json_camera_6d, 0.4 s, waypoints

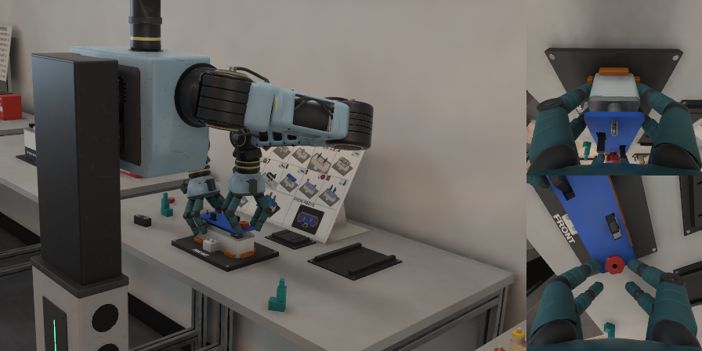R -42 119 1580, -3 97 25, 94 -6 34, 34, tips 19 -25 131, 19 25 131, -19 24 131, -19 -24 131. L -139 135 1705, 20 98 -1, 74 -14 66, 52, tips 19 34 131, 19 -34 131, -19 -34 131, -19 34 131. Base. Camera 1422, 4 -97 -25
{"right": {"position": [-0.042, 0.119, 1.580], "rotation": [-0.347, -0.246, 0.905, 0.937, -0.056, 0.344], "gripper": 0.034, "thumb": [0.019, -0.025, 0.131], "index": [0.019, 0.025, 0.131], "middle": [-0.019, 0.024, 0.131], "ring": [-0.019, -0.024, 0.131]}, "left": {"position": [-0.139, 0.135, 1.705], "rotation": [-0.645, 0.137, 0.751, 0.738, -0.142, 0.660], "gripper": 0.052, "thumb": [0.019, 0.034, 0.131], "index": [0.019, -0.034, 0.131], "middle": [-0.019, -0.034, 0.131], "ring": [-0.019, 0.034, 0.131]}, "base": [0.000, 0.000, 0.000]}

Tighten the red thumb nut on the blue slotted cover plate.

{"right": {"position": [-0.029, 0.115, 1.596], "rotation": [-0.995, -0.054, 0.084, 0.095, -0.246, 0.965], "gripper": 0.034, "thumb": [0.019, -0.025, 0.131], "index": [0.019, 0.026, 0.131], "middle": [-0.019, 0.024, 0.131], "ring": [-0.019, -0.025, 0.131]}, "left": {"position": [-0.138, 0.134, 1.705], "rotation": [-0.649, 0.139, 0.748, 0.735, -0.142, 0.664], "gripper": 0.036, "thumb": [0.018, 0.015, 0.128], "index": [0.020, -0.003, 0.121], "middle": [-0.018, -0.003, 0.121], "ring": [-0.018, 0.005, 0.123]}, "base": [0.000, 0.000, 0.000]}
